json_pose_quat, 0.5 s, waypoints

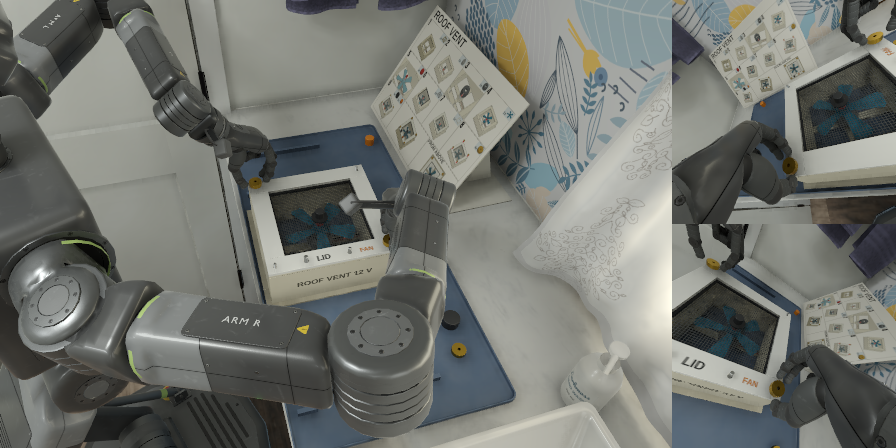R 502 -206 119, 0 -1 -100, 58 82 -1, 30, tips 15 24 124, 24 69 125, 6 70 125, -10 40 66, -22 39 59. L 384 72 119, 0 -1 -100, -100 3 0, 30, tips 15 -25 124, 24 -69 125, 6 -70 125, -10 -40 66, -21 -39 59. Base. Camera 38 -630 822, 42 53 -74, 80 -61 2
{"right": {"position": [0.502, -0.206, 0.119], "rotation": [0.001, -0.302, -0.953, 0.004], "gripper": 0.030, "thumb": [0.015, 0.024, 0.124], "index": [0.024, 0.069, 0.125], "middle": [0.006, 0.070, 0.125], "ring": [-0.010, 0.040, 0.066], "little": [-0.022, 0.039, 0.059]}, "left": {"position": [0.384, 0.072, 0.119], "rotation": [0.004, 0.695, -0.719, 0.002], "gripper": 0.030, "thumb": [0.015, -0.025, 0.124], "index": [0.024, -0.069, 0.125], "middle": [0.006, -0.070, 0.125], "ring": [-0.010, -0.040, 0.066], "little": [-0.021, -0.039, 0.059]}, "base": [0.000, 0.000, 0.000]}

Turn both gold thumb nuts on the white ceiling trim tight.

{"right": {"position": [0.503, -0.207, 0.118], "rotation": [0.002, 0.164, -0.986, 0.004], "thumb": [0.015, 0.025, 0.124], "index": [0.024, 0.068, 0.125], "little": [-0.021, 0.039, 0.059]}, "left": {"position": [0.385, 0.071, 0.118], "rotation": [0.003, 0.944, -0.329, -0.003], "thumb": [0.015, -0.024, 0.124], "index": [0.024, -0.068, 0.125]}}
